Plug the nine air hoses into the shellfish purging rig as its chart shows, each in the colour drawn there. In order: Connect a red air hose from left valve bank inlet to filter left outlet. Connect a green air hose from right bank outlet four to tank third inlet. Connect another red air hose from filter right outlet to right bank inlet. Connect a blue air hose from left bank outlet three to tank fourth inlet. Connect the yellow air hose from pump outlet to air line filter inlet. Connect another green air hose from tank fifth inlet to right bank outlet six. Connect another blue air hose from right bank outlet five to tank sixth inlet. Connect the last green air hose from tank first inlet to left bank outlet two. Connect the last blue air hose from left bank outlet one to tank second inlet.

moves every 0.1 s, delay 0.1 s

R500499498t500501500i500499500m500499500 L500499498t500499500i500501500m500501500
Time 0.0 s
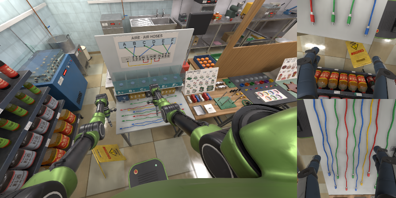C553 R514714386500600500474500597126t500425646i512574647m488574647e531627324 L407714358500600500526500403126t500575645i512426647m488426647e424628296 E485553

R499498502506502497500t500509500i500491500m500491500 L500498502504498506500t500491500i500509500m500509500
R498495506516506491500t500512500i500488500m500488500 L499495506509494515500t500488500i500512500m500512500
R497487508526510487500t500511499i500489499m500489499 L499487509516490524500t500489500i500511500m500511500
R498477507533514486500t500510499i500490499m500490499 L499477508521486528500t500489500i500511500m500511500
R499464503536517489500t500511500i500489500m500489500 L500464503526483527500t500489500i500511500m500511500
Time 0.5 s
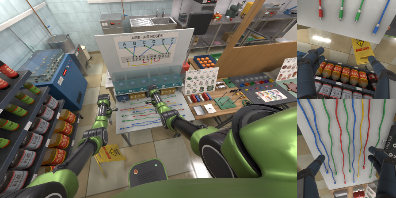C553 R514712389511598518481484597105t500438646i512560647m488560647e530634317 L407712360482598511531516406106t500562646i512439647m488439647e428634289 E485553

R501454499537520492500t500512500i500488500m500488500 L500453498528481525500t500489500i500511500m500511500
R504443494536521497500t500512500i500488500m500488500 L500443492530479520500t500489500i500511500m500511500
R506436490536522501500t500512500i500488500m500488500 L499436488532478516500t500489500i500511500m500511500
R510431486534522506500t500512500i500488500m500488500 L498432483532478511500t500489500i500511500m500511500
R513430484532522510500t500512500i500488500m500488500 L496430480532478507500t500489500i500511500m500511500
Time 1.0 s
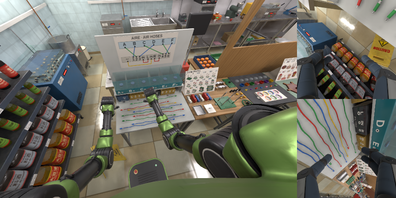C553 R515690389530575559505437578070t500456645i512543647m488543647e533647294 L405690360446576537543562435072t500545646i512456647m488456647e437648268 E485553

R515431483528520513500t500512500i500488500m500488500 L495431478531479503500t500489500i500512500m500512500
R516434485525519515500t500512500i500488500m500488500 L493433479530481500500t500488500i500512500m500512500
R517438489522516517500t500512500i500488500m500488500 L491438482528483497500t500488500i500512500m500512500
R517443493520515518500t500506499i500496499m500496499 L488443486526486495500t500498499i500502499m500502499
R517449497518512518500t500519493i500485496m500485496 L487449490524488493500t500486496i500511497m500511497
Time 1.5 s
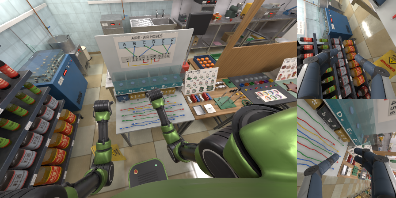C553 R521661384536556575538418543034t500474646i512525647m488525647e539652279 L402661352432556548555582482038t500528646i512473647m488473647e439653252 E485553

R516454501517510518500t500505499i500497499m500497499 L485454493523490493500t500495500i500505500m500505500
R516459504515509517500t500516494i500487496m500487496 L484459496522491492500
R516463507514508517500t500494503i500503502m500503502 L483463497521492492500t500495499i500504500m500504500
R516468508513507516500t500492503 L483467499519493492500t500478491i500516494m500516494
R516471509513506516500t500490504 L482471500519494492500t500501500i500500501m500500501
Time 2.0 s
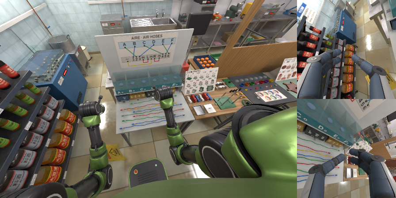C553 R528643386533547582564425517015t500485643i512517645m488517645e542653276 L396643350431547555564575516021t500519644i512480646m488480646e438653248 E485553

R516474509512506516500 L482474500518494492500t500508503i500496502m500496502
R516476508512506516500 L482477498518494493500
R516479505511506515500 L484479496517493493500
R516481502511506514500 L485481494516493493500
R515484499510506513500 L487483492516493493500i500499500m500499500
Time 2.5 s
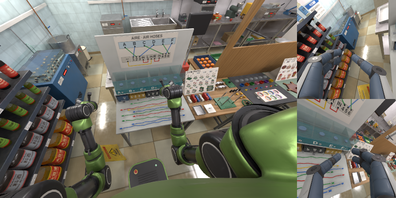C553 R535632389531540586580440499026t500478645i512521646m488521646e544653275 L388632350431540560569560540025t500522645i512480647m488480647e436653246 E485553

R514485496509506513500 L489485490515494493500
R512487494509506513500 L492487488514494494500
R511489492508506512500 L494489488513494494500
R508492493506505509500 L497492490510495495500
R505495495 L498495493
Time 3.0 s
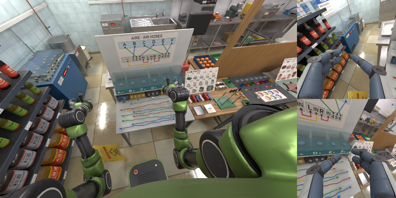C553 R540626388532535588589458485026t500478645i512521646m488521646e546654271 L384626347429535561570543558026t500522646i512479647m488479647e437654241 E485553

hold
L500499499
hold
hold
hold
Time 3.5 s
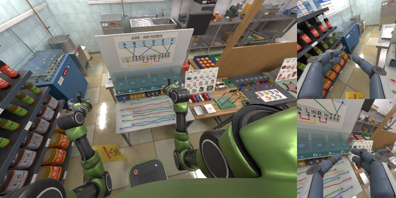C553 R541626388532535588590460483026t500478645i512521646m488521646e547654269 L384626346428534561570539560026t500522646i512479647m488479647e438654240 E485553

hold
R501499497 L501499497
R501499497 L501499497
hold
hold
hold
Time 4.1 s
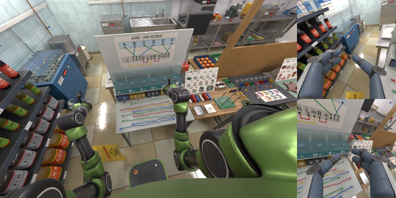C553 R541626387532534588590460483026t500478645i512521646m488521646e547654269 L384626345428534561570540560026t500522646i512479647m488479647e438654239 E485553

B502496499
B507487497
B514474494
B521461492
B526451489
B528446488
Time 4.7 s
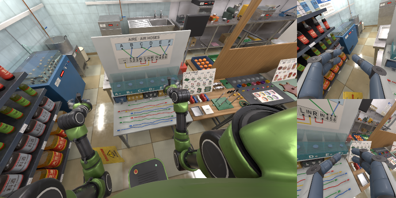C553 R542625388532534588590460482026t500478645i512521646m488521646e549654271 L385626346429534561570539560026t500522646i512479647m488479647e441654242 E485553

B529444487
B528446488
R496496494501500500500 B525452489
B520462491
B514473494
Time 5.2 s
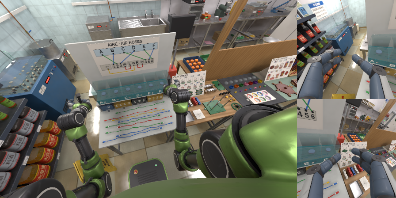C553 R541626386532535588590460483026t500478645i512521646m488521646e545654267 L383625345428534561569540560026t500522646i512479647m488479647e436654238 E485553

B507486497
hold
hold
hold
hold
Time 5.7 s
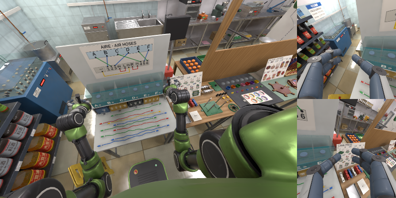C553 R540625386532534588590460483026t500478645i512521646m488521646e546654267 L383626344428534561569540560026t500522646i512479647m488479647e437654238 E485553

hold
hold
hold
hold
hold
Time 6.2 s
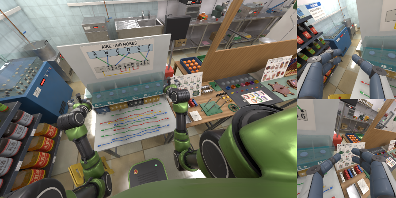C553 R541626387532534588590460483026t500478645i512521646m488521646e546654268 L384626345428534561570540560026t500522646i512479647m488479647e437654239 E485553

hold
hold
hold
E504500
E522502
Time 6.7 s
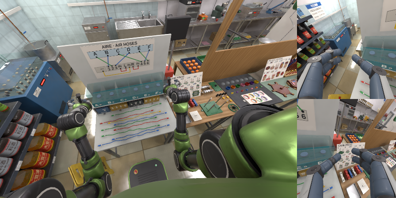C553 R541625387532534588590460482026t500478645i512521646m488521646e547654269 L384626345428534561570539560026t500522646i512479647m488479647e438654240 E485553

E545505
E561507
E555506
hold
hold
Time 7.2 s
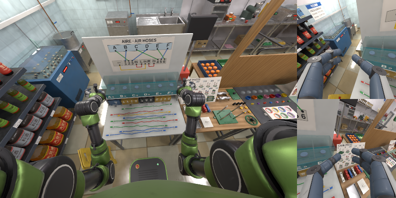C554 R570625376549534580585460465026t500478645i512521646m488521646e552654258 L408625366442534574580540545026t500522646i512479647m488479647e440654251 E497555

hold
hold
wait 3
R500500498 L500500498
R500503499e500504501 L500503499e500504501
R500507499e500508501 L500507499e500508501
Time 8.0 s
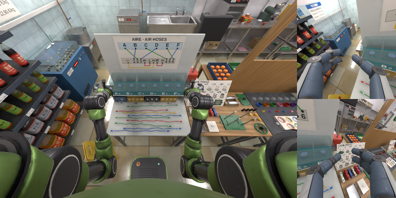C555 R578625371554534577583460460026t500478645i512521646m488521646e553654255 L415625371446534577583540540026t500522646i512479647m488479647e441654255 E500555

R500513499e500514501 L500513499e500514501
R500517499e500519501 L500517499e500519501
R500522499e500523500 L500522499e500523500
R500526498e500525499 L500526498e500525499
R500531498e499526496 L500531498e501526496
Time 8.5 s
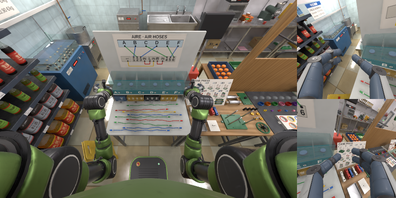C555 R578625371554534577583460460026t500478645i512521646m488521646e553654255 L415625371446534577583540540026t500522646i512479647m488479647e441654255 E500555

R500531498e499527496 L500531498e501527496
R500530499e500527498 L500529499e500527498
R500526499e500527500 L500526499e500527501
R500526499e500527501 L500526499e500527501
R500525499e500527501 L500526499e500527501
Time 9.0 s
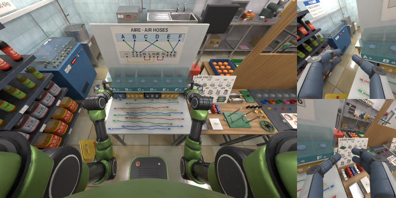C555 R578627371554534577583460460026t500478645i512521646m488521646e553654254 L415627371446534577583540540026t500522646i512479647m488479647e441654254 E500555

R500524499e500527502 L500525499e500527502
R500525499e500527501 L500525499e500527501
R500526499e500527500 L500526499e500527501
R500526499e500527500 L500526499e500527501
R500527499e500527500 L500527499e500527500
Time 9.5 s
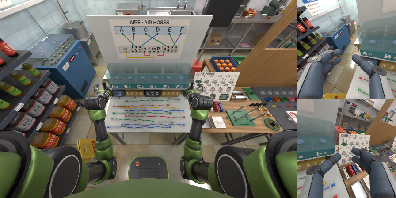C555 R578627371554534577583460460026t500478645i512521646m488521646e553654254 L415627371446534577583540540026t500522646i512479647m488479647e441654254 E500555

R500526499e500527501 L500526499e500527501
R500525499e500527501 L500525499e500527501
R500526498e500527500 L500526499e500527501
R500525498e500527501 L500525499e500527501
R500527499e500527500 L500526499e500527500
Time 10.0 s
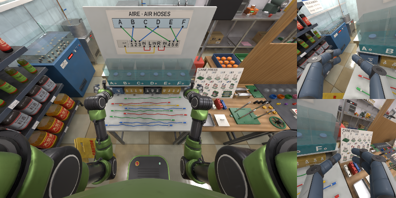C555 R578627371554534577583460460026t500478645i512521646m488521646e553654254 L415627371446534577583540540026t500522646i512479647m488479647e441654254 E500555

R500525499e500526501 L500525498e500526501
R500526499e500526501 L500526498e500526500
R500526499e500526501 L500526499e500526500
R500526499e500526500 L500526499e500526500
R500525499e500526500 L500525499e500526501
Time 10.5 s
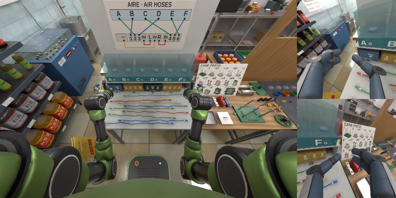C555 R578627371554534577583460460026t500478645i512521646m488521646e553654254 L415627371446534577583540540026t500522646i512479647m488479647e441654254 E500555

R500524499e500526501 L500524499e500526501
R500525499e500526501 L500525499e500526501
R500525499e500526501 L500525499e500526501
R500526499e500526500 L500526499e500526501
R500525499e500526500 L500526499e500526500
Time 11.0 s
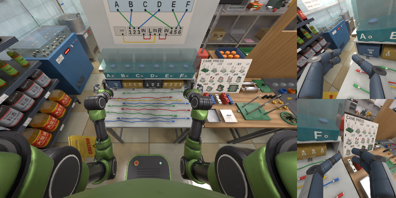C555 R578627371554534577583460460026t500478645i512521646m488521646e553654254 L415627371446534577583540540026t500522646i512479647m488479647e441654254 E500555

R500524499e500526501 L500524499e500526501
R500522499e500526502 L500522499e500526502
R500519499e501526505 L500519499e499526505
R500515499e501521505 L500515499e499521505
R500510499e500515503 L500510499e499515503
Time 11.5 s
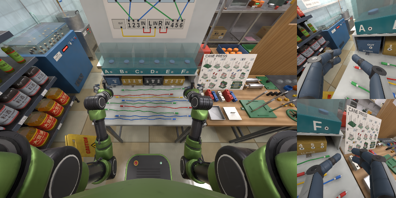C555 R578626371554534577583460460026t500478645i512521646m488521646e553654255 L416626371446534577583540540026t500522646i512479647m488479647e441654254 E500555

hold
hold
hold
R495499501500501500500 L499499500500498500500
R490498503500504500500 L498499503500494500500
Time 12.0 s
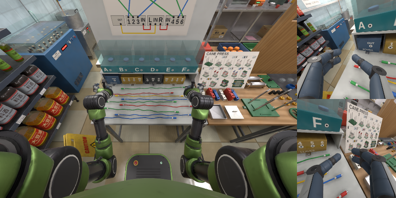C555 R578625371554534577583460460026t500478645i512521646m488521646e553654255 L415625371446534577583540540026t500522646i512479647m488479647e441654255 E500555

R484498506500509500500 L497500506500489500500
R481501508500514500500 L497503508500484500500
R478504511500518500500 L497507510500480500500
R475508513501520500500 L497511511501478500500
R472512515501521500500 L496514513501477500500
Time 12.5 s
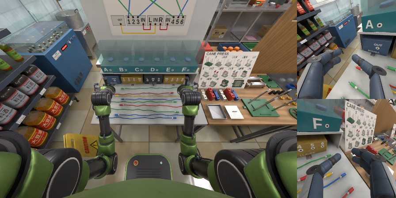C555 R571625375566534567575460447026t500478645i512521646m488521646e552653260 L414626374432534565573540556026t500522646i512479647m488479647e441653259 E500555

R470516517501521500500 L496517514501477500500
R469520518501521500500 L495520515501477500500
R470523519501521501500 L496524515500477500500
R471527518500521501500 L496526514500477500500
R472529517500521501500 L496528514501477500500
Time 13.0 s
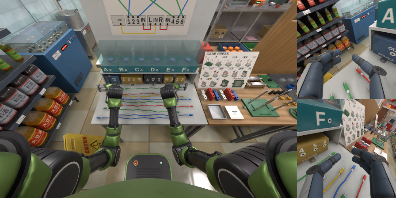C555 R559633382583534543554461426026t500478645i512521646m488521646e545651271 L411635380414534538550539577026t500522646i512479647m488479647e444652269 E500555

R474532516501521500500 L496530513501478499500
R477534514501521500500 L496532512501478499500
R482535512501520500500 L497532509500479499500
R486533509500518501500 L498530506500480500500
R490527506500514501500 L499524503501484500500
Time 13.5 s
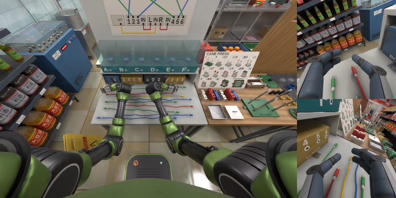C555 R550648388593534516529462412026t500478645i512521646m488521646e537645285 L409648384406534508522539590026t500522646i512479647m488479647e446648281 E500555

R494519503500510501500 L500517502501488500500
R497510500 L500509500
hold
hold
L500499499500500500500
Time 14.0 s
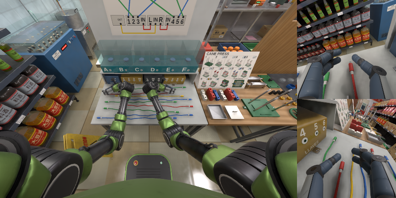C555 R547654388594534505519462410026t500478645i512521646m488521646e533641291 L409654385406534496510538592026t500522646i512479647m488479647e448645287 E500555

hold
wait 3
R501500500 L501499500
hold
hold
hold
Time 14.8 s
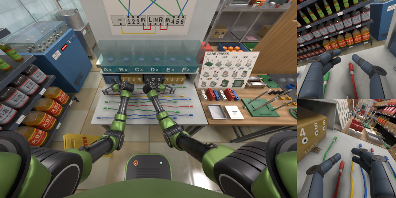C555 R548654389594534505519462410026t500478645i512521646m488521646e533641291 L409654385406534496510538592026t500522646i512479647m488479647e448645287 E500555

hold
R499507500500501500500t500501500 L503507499t500497499i500502499m500502499
R497514500501502500500t500508498i500494499m500494499 L505514500500501500500t500488496i500509497m500509497
R496519500t500503500i500497500m500497500 L506519500t500497499i500502499m500502499
R496518500t500506498i500495499m500495499 L505519500t500489496i500509497m500509497
R498516499500501500500t500516494i500487496m500487496 L503517500500501500500t500503502i500499502m500499502
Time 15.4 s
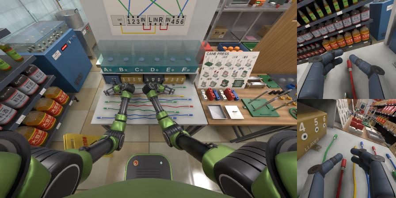C555 R547658389594534504518462409018t500483644i512518646m488518646e532641292 L410658385406534496510538592014t500515643i512484645m488484645e448646287 E500555

R499515499t500503499i500497499m500497499 L502515499t500495499i500503500m500503500
R500514499t500509497i500492498m500492498 L500513499t500505503i500496502m500496502
R500512499500500500500t500490505i500506503m500506503 L500512499t500504502i500498501m500498501
R501511498t500489505m500507503 L500508499
Rt500487505m500506502 Lt500506502
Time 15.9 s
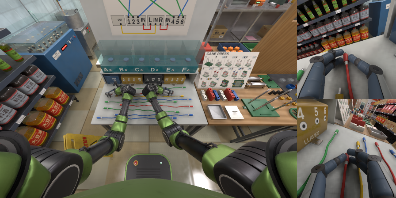C555 R546664390594534503517463409003t500491642i512510645m488513645e532640293 L411664386406534497511538592011t500512644i512484646m488484646e448646286 E500555

Rt500488504 Lt500507502
Rt500487504m500500499 Lt500508502
Rt500486504i500501500 Lt500509503
Rt500484504m500499500 Lt500503502i500497500m500508500
Rt500483504 Lt500492500m500517494
Rt500482504 Lt500483495
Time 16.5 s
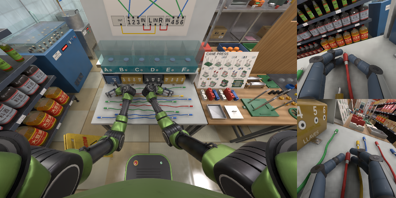C555 R546664391594534504517464408012t500488644i512516647m488517647e532640294 L411664387406534498511537592011t500512644i512482647m488486647e448646288 E500555

Rt500481504 Lt500485495m500519492
L500507499t500489496
Rt500480505
Rt500479505 Lt500490496m499520492
Rt500478505 Lt500489496m499519492
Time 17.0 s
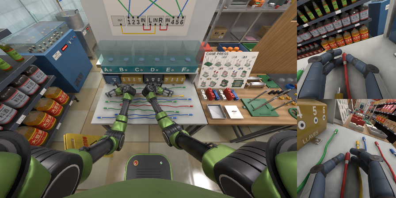C555 R546664390594534504517464408013t500487644i512517647m488517647e532640294 L411664387406533498511538592006t500506644i512481647m488485647e448646288 E500555

Rt500477505 Lm499519492
Rt500476505 Lt500488496m499519492
Rt500476505 Lm499519492
Rt500475505 Lm499519492
Lt500488496m498519492
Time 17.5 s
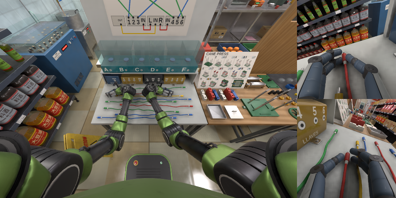C555 R546664390594534504516464408014t500486645i512517647m488517647e532640294 L411664387406533498511538592006t500506645i512481647m488485647e448646288 E500555

Rt500474505 Lm498519492
Rt500474504 Lm498518493
Rt500473504 Lm498518493
Rt500497501i500503500m500491500 Lt499488496m498518493
Rt500509500m500482494 Lt499488496m498518493
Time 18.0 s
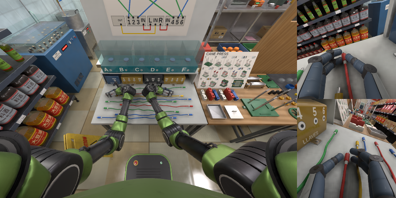C555 R546664390594533504516464408016t500484645i512517647m488517647e532640294 L411664387406533498511538592006t500505646i512481647m488484647e448646288 E500555

Rt500518494m500484493 Lt499488496m498518493
Rm500483492 Lt499489496m498519493
Rt500513495m500480492 Lt499490496m498520492
Rt500512495m500480492 Lt499489496m498519492
Rt500513495 Lt499489496m498519493
Rt500514494 Lt499489496m498519493
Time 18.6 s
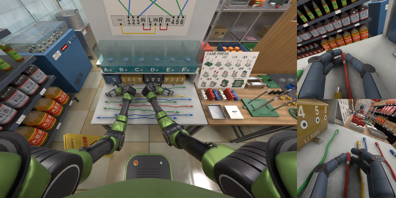C555 R546664390594533503517462409006t500494644i512519647m488514647e532640294 L411664387406533498511538592005t500504647i512481647m488483648e448646287 E500555

Rt500515494 Lt499489496m498519493
Rm500482493 Lt499489496m498519493
Rt500515493
Rt500515493
Rt500515493
Rt500515493
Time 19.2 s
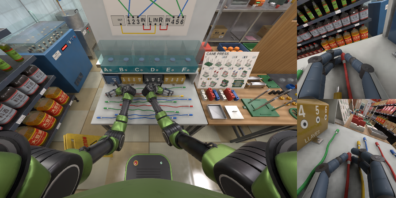C555 R546664390594533504517462409005t500496644i512519647m488516647e532640294 L412664387406533498511538592005t500503648i512481647m488482648e448646287 E500555

R502505497t500516493 L498505497
R501499497 L499499497
R500491497500500501500 L500491497500500499500
R499480497500497501500 L501480497500502499500
R498469497501494500500t500515493 L502469497501506500500t500488495
R496461496501489500500 L504461496500511500500t500487495
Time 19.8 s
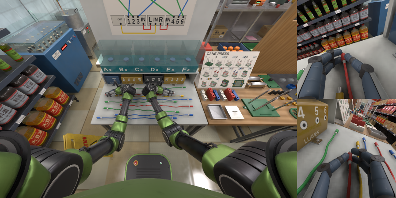C555 R546662389594534504518461409004t500498645i512519647m488518648e532640292 L412662385406534498512538592005t500503648i512481647m488482648e448646285 E500555

R496458496501486500500 L505458496500514500500t500486495
R495462497500486500500 L505461497500514500500
R497471498500489500500 L504471498500511500500t500486494
R498483499 L503483499m500521492
R500492499500497499500 L501492500500503501500
